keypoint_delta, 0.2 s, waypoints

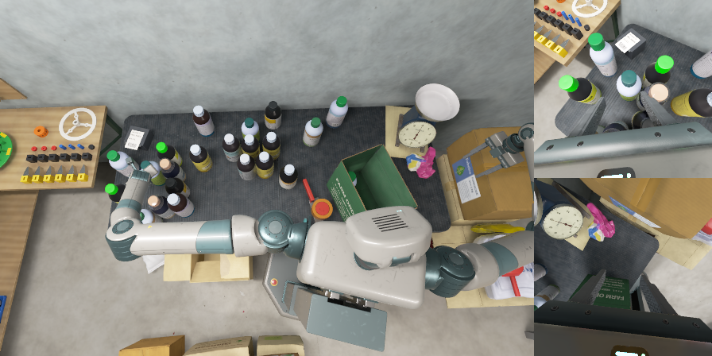R 843 1121 435, -16 98 -6, 35 0 -94, 80. L -602 1267 454, -34 86 39, 74 -1 67, 82. Base. Camera 2279, -2 95 32, 100 2 0

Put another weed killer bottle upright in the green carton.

R501501501500500499500500499 L501499500500501501500501501 B510537451
